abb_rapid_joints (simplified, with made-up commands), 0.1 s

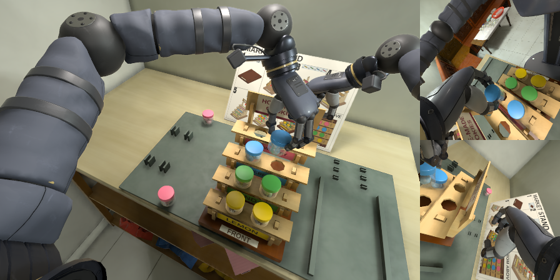R joints 90 21 -83 57 111 -68 -44, 661 -61 1000, 0 0 -100, 26 97 0, 26, tips 16 19 107, 16 75 108, 6 43 74, -10 40 66, -21 39 60. L joints 105 23 -98 82 -43 75 113, 486 3 1047, 0 2 -100, 52 86 2, 38, tips 15 -19 124, 24 -72 126, 6 -72 125, -10 -42 56, -22 -41 51. Torso joints 661. Base. Head 22 46. Camera 125 30 1374, 64 26 -72, 38 -93 0
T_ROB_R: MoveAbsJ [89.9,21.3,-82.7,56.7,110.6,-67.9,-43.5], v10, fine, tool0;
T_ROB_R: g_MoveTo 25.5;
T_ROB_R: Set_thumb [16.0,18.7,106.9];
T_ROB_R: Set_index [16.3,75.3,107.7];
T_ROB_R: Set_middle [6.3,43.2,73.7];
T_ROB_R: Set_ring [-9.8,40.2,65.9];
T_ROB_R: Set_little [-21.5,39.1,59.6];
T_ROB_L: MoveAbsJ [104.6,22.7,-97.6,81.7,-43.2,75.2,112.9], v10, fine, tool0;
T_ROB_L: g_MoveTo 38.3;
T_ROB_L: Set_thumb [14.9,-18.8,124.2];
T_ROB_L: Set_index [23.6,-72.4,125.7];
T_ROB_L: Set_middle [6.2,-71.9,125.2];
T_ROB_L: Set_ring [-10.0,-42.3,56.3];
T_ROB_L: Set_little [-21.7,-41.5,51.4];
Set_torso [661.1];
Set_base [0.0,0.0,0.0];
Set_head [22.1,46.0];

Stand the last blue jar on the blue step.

T_ROB_R: MoveAbsJ [89.9,21.3,-82.7,56.8,110.5,-67.8,-43.4], v10, fine, tool0;
T_ROB_R: g_MoveTo 25.6;
T_ROB_R: Set_thumb [16.0,18.8,106.9];
T_ROB_R: Set_index [15.9,75.0,107.6];
T_ROB_R: Set_middle [6.3,43.2,73.8];
T_ROB_R: Set_ring [-9.8,40.1,66.0];
T_ROB_R: Set_little [-21.3,39.1,59.9];
T_ROB_L: MoveAbsJ [102.1,20.5,-98.5,80.9,-45.0,73.1,111.2], v200, fine, tool0;
T_ROB_L: g_MoveTo 23.5;
T_ROB_L: Set_thumb [15.3,-30.9,122.2];
T_ROB_L: Set_index [22.7,-65.8,124.6];
T_ROB_L: Set_middle [6.2,-67.0,124.3];
T_ROB_L: Set_ring [-10.5,-41.8,56.7];
T_ROB_L: Set_little [-21.1,-40.6,52.2];
